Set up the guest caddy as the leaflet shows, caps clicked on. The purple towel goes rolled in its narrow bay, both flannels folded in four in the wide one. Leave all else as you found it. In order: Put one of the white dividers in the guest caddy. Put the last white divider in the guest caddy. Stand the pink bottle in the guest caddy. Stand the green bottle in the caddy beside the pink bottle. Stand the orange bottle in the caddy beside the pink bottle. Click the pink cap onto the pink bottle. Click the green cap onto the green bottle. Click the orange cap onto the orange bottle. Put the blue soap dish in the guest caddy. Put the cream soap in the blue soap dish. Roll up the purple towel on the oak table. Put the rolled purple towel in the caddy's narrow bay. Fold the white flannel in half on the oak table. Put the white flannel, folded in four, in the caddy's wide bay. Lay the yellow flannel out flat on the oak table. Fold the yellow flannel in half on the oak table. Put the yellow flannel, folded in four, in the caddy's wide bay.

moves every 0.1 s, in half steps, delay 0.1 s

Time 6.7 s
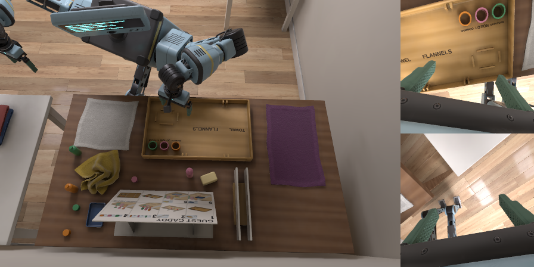C567 R297742439499600499410499543110e291694516 L477734379500600500410500544110e535691428

hold
R500494500 L500494500
R501482501e507476504 L501482501e504492496
R501466501e512456505 L501468501e508480494
R501452501499500501500e513448503 L501456501e504468496
R499450501e511450502 L500450500e500464497
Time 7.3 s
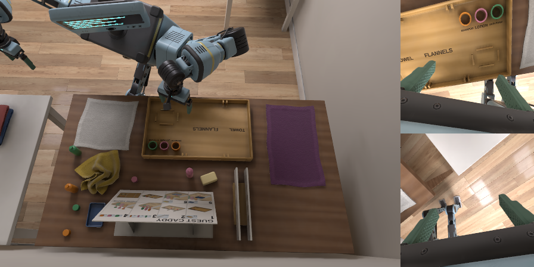C567 R297735439499600499410499543110e293686517 L477727379500600500410500544110e535687428

R497456500e509454502 L500454500e500464500
R499462499e506458500 L500462500499500501500e501464501
R501462499e506456500 L499462499e501462501
R501458499e507454501 L500458500500500500500e499460499
R500460500e507456501 L500458500e499460499
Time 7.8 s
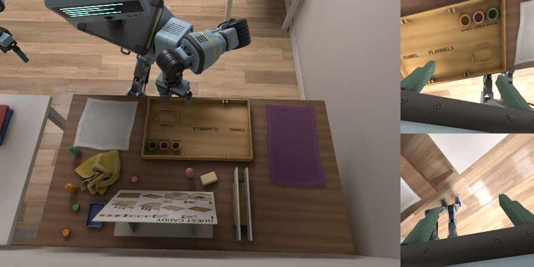C567 R297723439499600499410499543110e296674517 L477715379499600499410500544110e535676428

R497464500e506458500 L499464499e500462497
R499472499e503460500 L499474499e501466496
R501488499501500499500e500472497 L499486499501500499500e502478494
R500500500
L500502500
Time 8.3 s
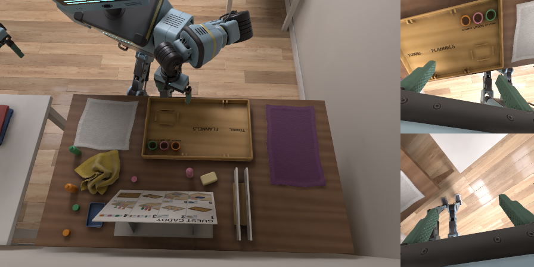C567 R297717439499600500410500543110e296666517 L476709379500600500410500544110e535669426

hold
hold
hold
B500501501
B501504502
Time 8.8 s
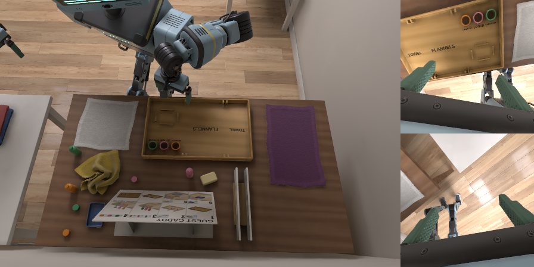C567 R297717439499600499410500543110e296666517 L477710379500600500410500544110e535669426

B502507504
B502511506
B503514509
B504517511
L501500499 B504520512
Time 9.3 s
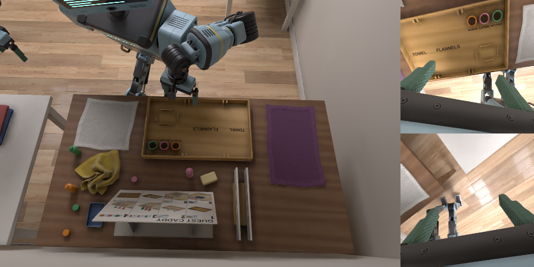C567 R303717433499600499409500541110e300666511 L484709377500600500409500542110e541669426

B504523514
B505526516
B506528517
B506530518
B507532519
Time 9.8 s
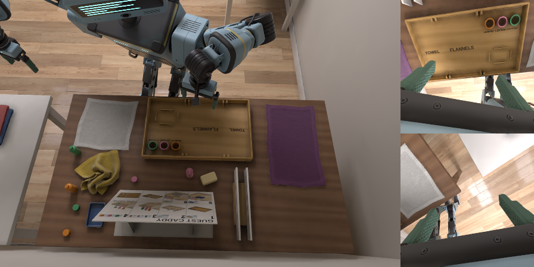C567 R318717417499600499407500536110e310666496 L503709372500600500407500536110e555669424

B507534520
B507535522
B507536523
B507537523
B507538523
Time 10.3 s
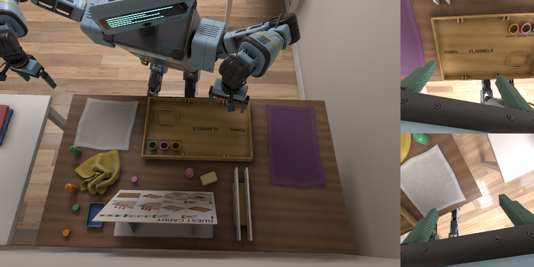C567 R344717395499600499404500527110e330666471 L532709367500600500404500528110e582669424

B508539523
B508539523
B508538523
B507537523
B507536522
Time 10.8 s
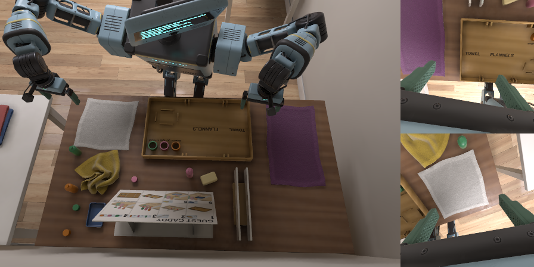C567 R369717377499600499402499519110e347666454 L559710364500600500402500520110e601669425

B507535522
B507534521
B506532519
B506530518
B506527517
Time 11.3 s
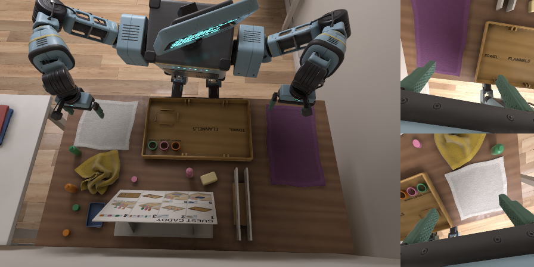C567 R397717360499600499401499511110e370666433 L587709364500600500401500511110e626669429

B505525516
B504522513
B504520512
B504517510
B503513508
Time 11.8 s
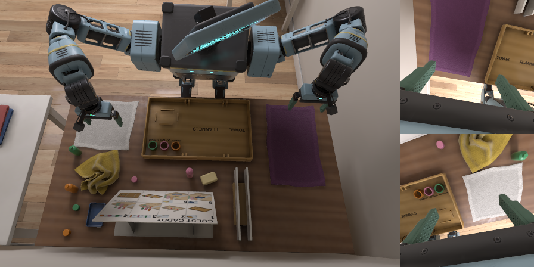C567 R413717353499600499400500506110e382666425 L602709365500600500400500506110e637669431

B502510506
B501507504
hold
hold
hold
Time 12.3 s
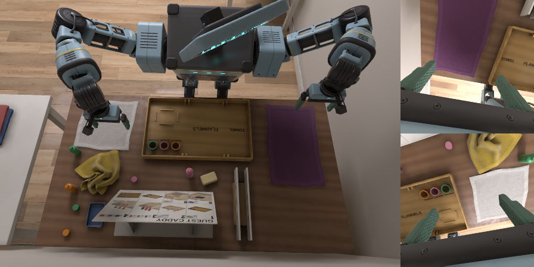C567 R418717350499600499400499504110e387666421 L607709366500600500400500505110e643669433

hold
hold
hold
hold
L501500501499498501500
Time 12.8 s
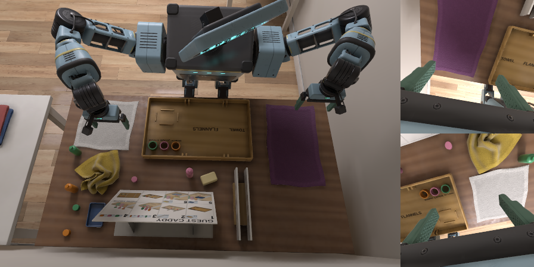C567 R418717350500600499400500504110e387666421 L607709366500600500400500505110e643669433

L503502503499494504500
L506504502499490504500
L507504504499486507500
L509506505496482510500
L510508506497480513500
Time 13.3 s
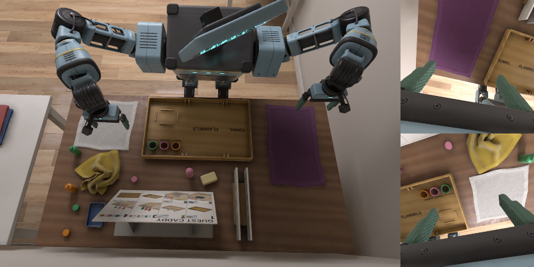C567 R418717350500600499400500504110e387666421 L609710367494600498400494494110e645674435

L510510506498478514500e525542511
L507512504498476517500e525546508
L504516504498474520500e525552508
L500518503500472521500e526560504
L494518500501470523500e524562497
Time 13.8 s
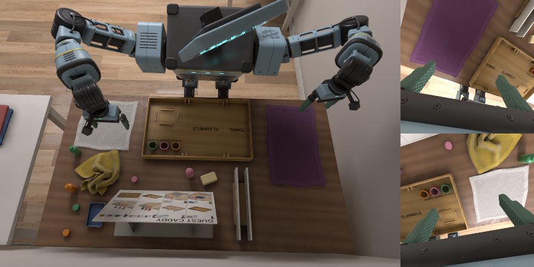C567 R418717350500600499400500504110e387666421 L610714368478597493407477471110e652687438

L489518498504472525500e521562494
L483518495507474525500e519568485
L475518492507474525500e516572476
L467516489509476526500e512574471
L458514487512480526500e506568457
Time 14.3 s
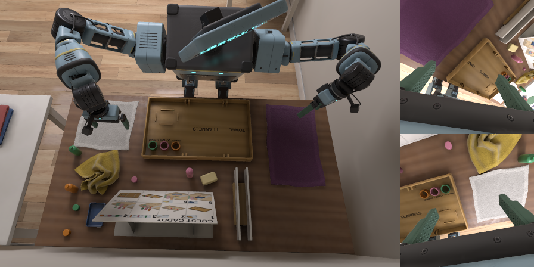C567 R418717350500600499400500504110e387666421 L604719366457590490426458447110e657707433

L448510486514482523500e498566448
L440506484515484522500e496560438
L434502481515490519500e487552427
L431506476512498513500e480542420
L430516470508508509500e474532421
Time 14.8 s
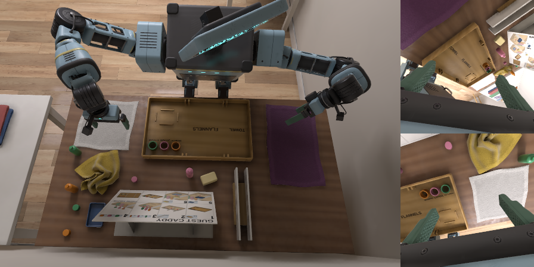C567 R418717350500600499400500504110e387665421 L589720362443582495441454434110e656720419

L433524464503518503500e471522424
L434530463499522499500e466512424
L435532464495526493500e464504428
L436532467494526489500e462494431
L436532470492526488500e461488436
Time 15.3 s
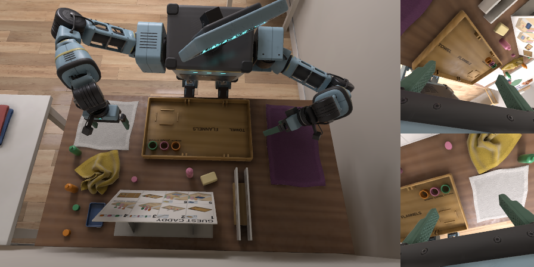C567 R418717350499600499400499504110e387666421 L571728353444583506428456446110e647725397

L436530476491526486500e458486439
L441528480491526484500e457480443
L445528481492524482500e459472450
L448528483490524481500e458468454
L455524484489522479500e456466459
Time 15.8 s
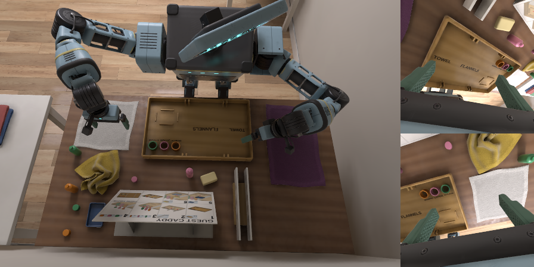C567 R418717350499600499400500504110e387666421 L553737346462592512410467472110e633718377

L461522487489520479500e455462463
L467522486489518479500e458464469
L472520486489518479500e460464473
L478518489490516481500e462464477
L482514490492514482500e468468482
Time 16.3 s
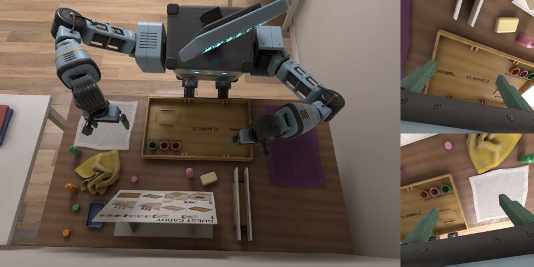C567 R418717350500600499400500504110e387666421 L545742342481598508402482490110e624710370

L488512489491512484500e471474485
L491510489492510485500e472474489
L492510491493508486500e478478491
L495506493494506489500e486482495
L497502495495504493500e489482498
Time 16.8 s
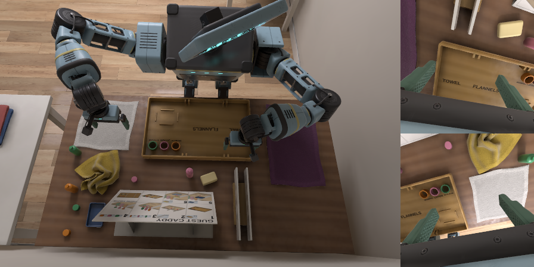C567 R418717350500600499400500504110e387666421 L542745339497600501400497501110e615702366

L498504496497504495500
hold
hold
hold
L501502487500500500460
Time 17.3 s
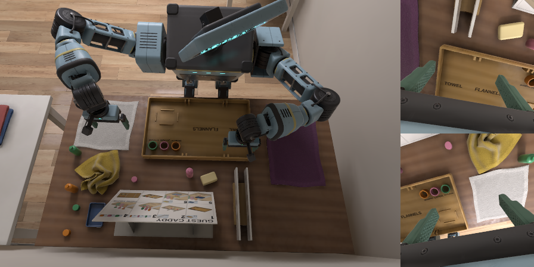C567 R418717350500600499400500504110e387666421 L541746339500600500400500503110e613700365

L501506472500500500460
L501510450500500500460
L502512432500500500460
L501514421500498500460
L499516416
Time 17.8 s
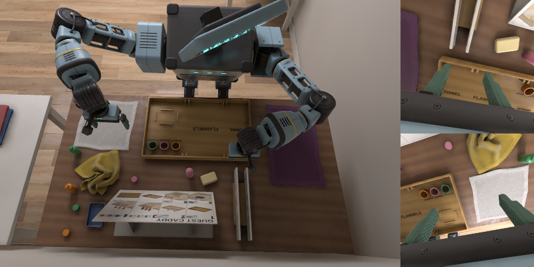C567 R418717350500600499400500504110e387666421 L542748326500600500400500503053e610702363

L501516415e456502483
L501516415
L501514415
L501516415
L499524419
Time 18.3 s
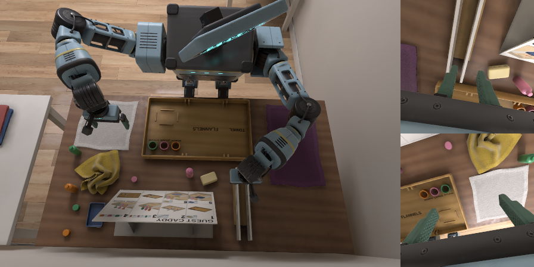C567 R418717350499600499400500504110e387666421 L542753300500600501400500502035e594706357

L499536429
L500556452
L500566476
L501556490
L500534497
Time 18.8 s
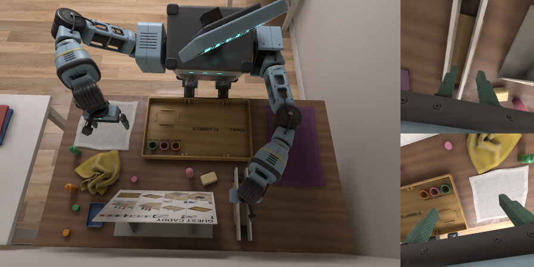C567 R418717350500600499400500504110e387666421 L542767289500600500400500502035e583714354

L500516500
hold
hold
L500500500
Le500494500
L500506500
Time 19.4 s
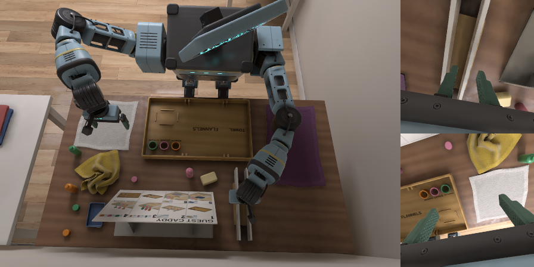C567 R418717350500600499400500504110e387666421 L542769289500600500400500502035e583715354

L499512499
L497526500
L497536500500498500500
L499540499
L499538499
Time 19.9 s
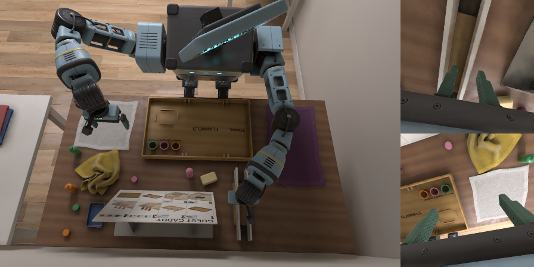C567 R418717350500600499400500504110e387666421 L542774289500600500400500501035e583717354

L499528499
L499520501
hold
L500502500
hold
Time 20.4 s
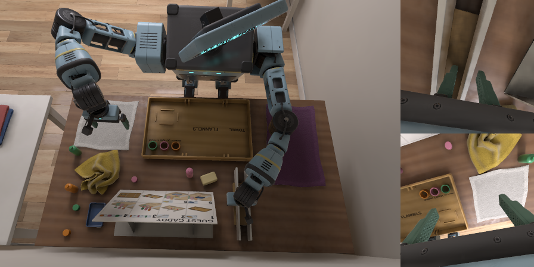C567 R418717350500600499400500504110e387666421 L541781289500600500400500501035e582721354

hold
L500500500500500500465
hold
hold
hold
hold
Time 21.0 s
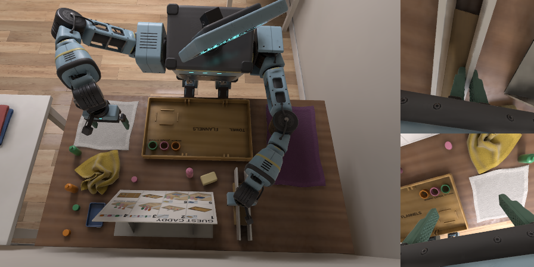C567 R418717350500600499400500504110e387666421 L541781289500600500400500501008e582721354

hold
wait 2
L500486500
L500470500
L499444501e501468499
L499426507e506458500
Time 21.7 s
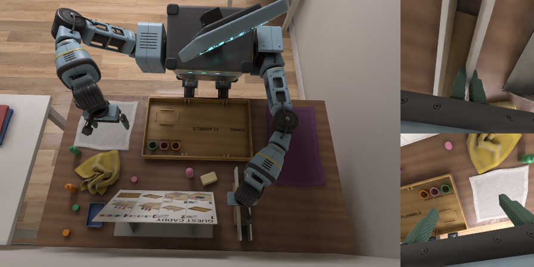C567 R418717350500600499400500504110e387666421 L541774289500600500400500501008e583717354

L499428528e531460504
L499442552e553464510
L499468574e567478514
L497488585e570492517
L499506592e565500517
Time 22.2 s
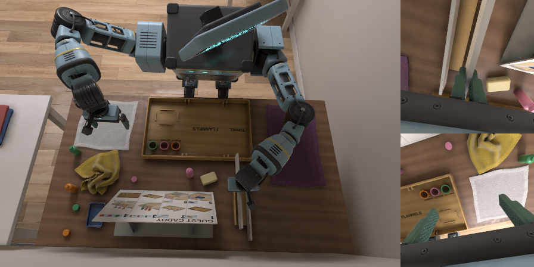C567 R418718350500600499400500504110e387665421 L541762302500600499400500501008e594709356

L496496590
L496500592503502500500
L496500592
L496500592
L496500590e529490515
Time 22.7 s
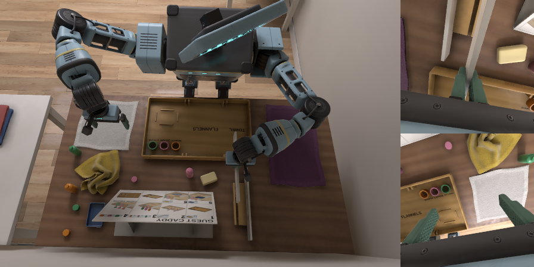C567 R418717350500600499400500504110e387667421 L540762330500600500400500502008e610709362

L494500591
L491500591
L484504590
L473502588500500500500
L460500582
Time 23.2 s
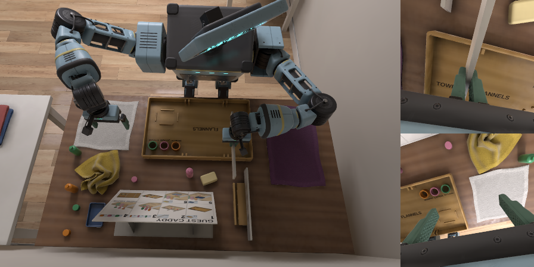C567 R418717350500600499400500504110e387666421 L536762355500600500400500502008e613708364

L448500574e453486480
L436502563
L427504555
L420504542
L413504532500502500500
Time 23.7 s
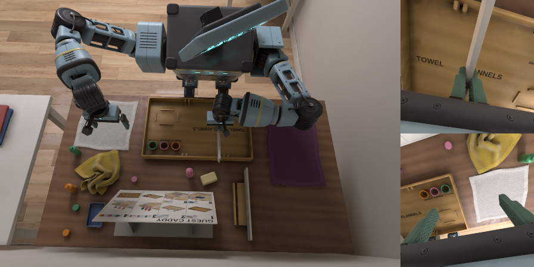C567 R418717350499600499400500504110e387666421 L518763371500600500400500502008e594705357

L411504525
L412504521e409498491
L412502521e408496499
L412504521e412500502
L417512518e415504508
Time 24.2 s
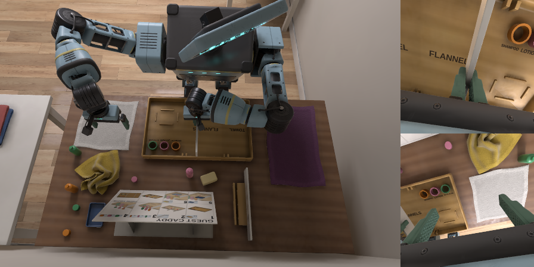C567 R418717350499600499400500504110e387666421 L494764378501600500400501503008e567705355

L431524514
L461528508
L490528502
L501516499
hold
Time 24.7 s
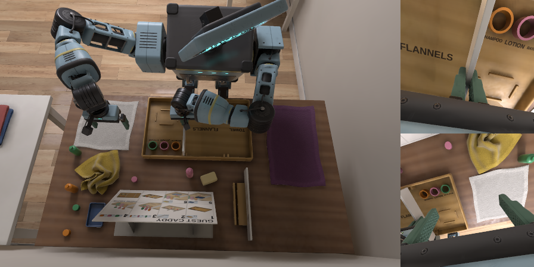C567 R418717350500600499400500504110e387666421 L484770380501600500400501503008e557708356

L500500500
hold
L501500501
L503504505
L503506508500502500500
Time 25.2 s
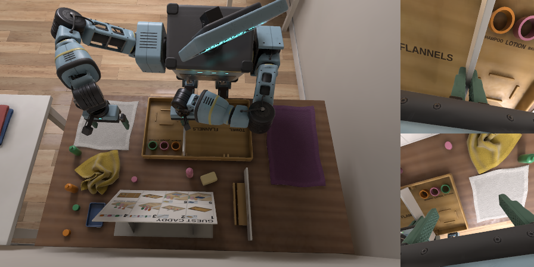C567 R418717350500600499400500504110e387666421 L484771380500600500400500503008e558709356

L502504507
hold
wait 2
L499502499
L499504499
L500508500
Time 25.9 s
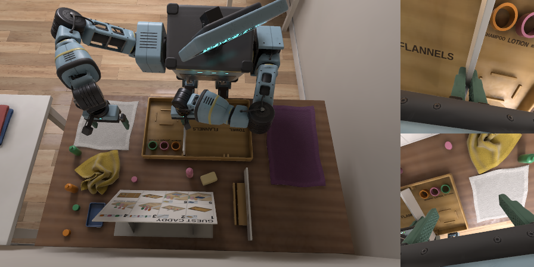C567 R418717350500600499400500504110e387666421 L485772381500600500400500504008e557709356

L500510500
L500510500
L500510500
L501508501
L501504501
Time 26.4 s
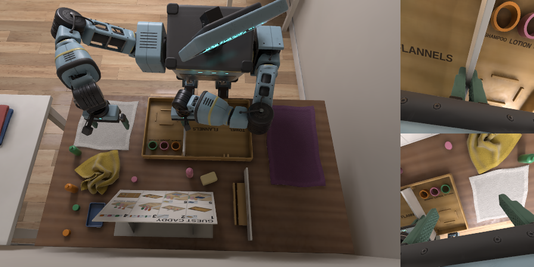C567 R418717350500600499400500504110e387666421 L485775381500600500400500504008e557711356

L500502500
hold
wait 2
L500502500
L500504500
L500510500
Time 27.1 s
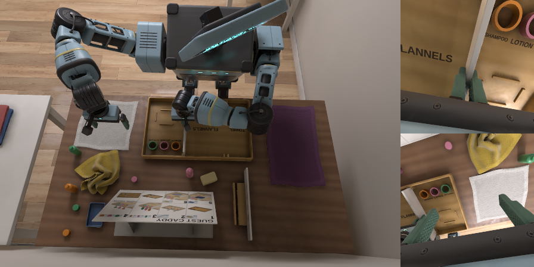C567 R418717350500600499400500504110e387666421 L485775381500600500400500504008e557711356

L500514500
L500516500
L500514500
L500514500
L500514500
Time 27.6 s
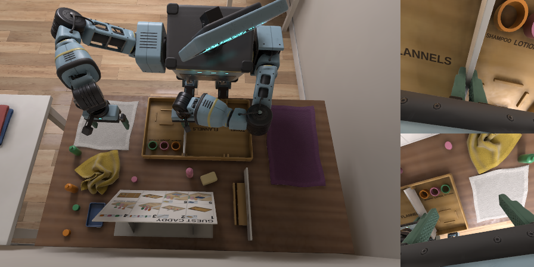C567 R418717350500600499400500504110e387666421 L485779381500600500400500504008e557713356

L500512500
L500508500
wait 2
L500506500
L500504500
L500500500
L500496500
L500494500
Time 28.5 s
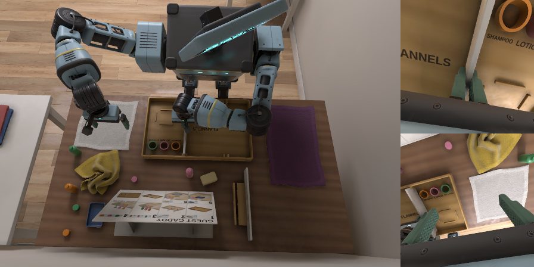C567 R418717350500600499400500504110e387666421 L485780381500600500400500504008e557714356

hold
hold
L501498499
hold
hold
L499500501
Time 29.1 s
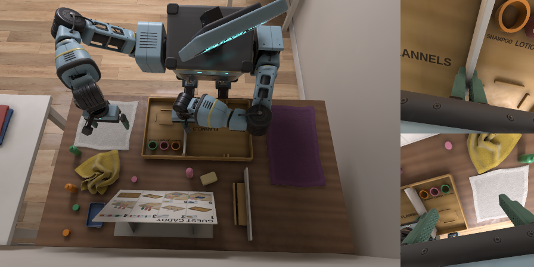C567 R418717350500600499400500504110e387666421 L485780381500600500400500504008e557714356

L499502501
L500506500e500496500
L500510500
L500510500
L500512500
